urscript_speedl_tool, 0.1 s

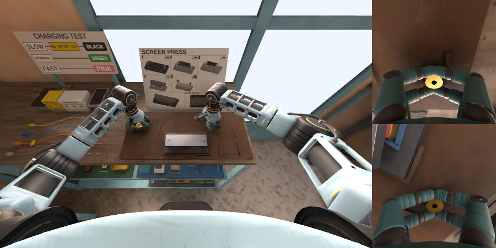R 117 592 388, 0 100 0, -50 0 87, 0, tips 19 -6 107, 19 6 108, -19 8 107, -19 -5 107. L -235 594 377, 0 100 0, -100 0 0, 0, tips 19 4 108, 19 -4 107, -19 -4 107, -19 4 107. Base. Head 0 56. Camera 595, 0 83 56, 100 0 0

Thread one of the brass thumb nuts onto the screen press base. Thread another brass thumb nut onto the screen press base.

speedl(in_tool([-0.001, -0.003, -0.004, 0.00, 0.00, 0.00]), a=5) # right
rq_move(255) # right
set_thumb([0.000, 0.000, 0.000]) # right
set_index([0.000, 0.000, 0.000]) # right
set_middle([0.000, 0.000, 0.000]) # right
set_ring([0.000, 0.000, 0.000]) # right
speedl(in_tool([0.000, 0.000, 0.000, 0.00, 0.00, 0.00]), a=5) # left
rq_move(255) # left
set_thumb([0.000, -0.009, -0.003]) # left
set_index([0.000, 0.000, 0.000]) # left
set_middle([0.000, 0.000, 0.000]) # left
set_ring([0.000, 0.000, 0.000]) # left
set_base([0.000, 0.000, 0.00])
set_head([0.00, 0.00])
